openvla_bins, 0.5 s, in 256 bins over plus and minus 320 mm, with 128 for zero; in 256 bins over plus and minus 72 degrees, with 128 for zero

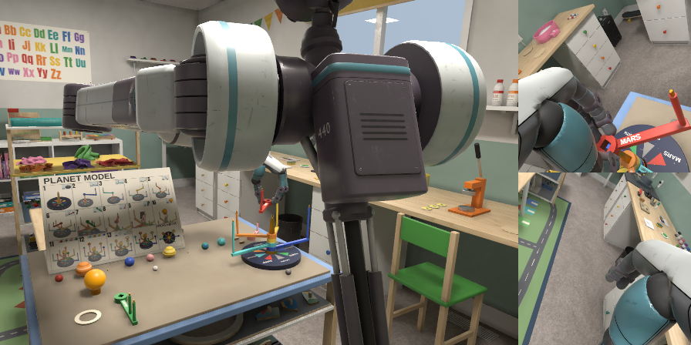R 272 -121 1587, -4 98 20, -29 -20 93, 119, tips 21 -14 152, 30 130 154, 6 130 155. L 33 85 1206, -5 98 18, -100 -5 1, 21, tips 22 -33 154, 34 -74 154, 9 -74 154. Camera 536, 3 -98 -20

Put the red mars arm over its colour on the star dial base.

128 128 128 128 128 128 255 128 128 128 128 128 128 128 128 128 133 132 130 128 127 127 13 128 128 128 128 128 128 128 128 128
